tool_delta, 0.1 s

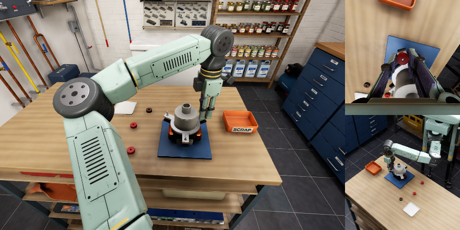R 116 365 448, 0 100 0, 19 0 -98, 25. Base. Camera 473, 0 65 76, 100 0 0

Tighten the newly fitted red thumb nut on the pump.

R502500500500500562491 B500500500
